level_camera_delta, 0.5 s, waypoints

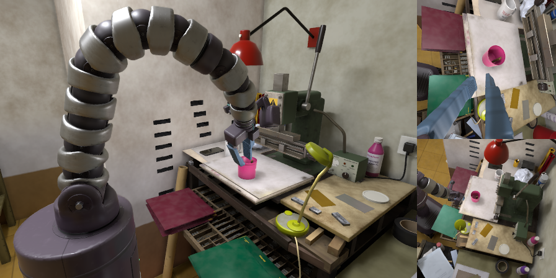R 140 331 826, 15 84 51, 74 -44 51, 27. Camera 594, 0 30 95, 100 1 0

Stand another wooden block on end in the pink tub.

R533552383544555515500
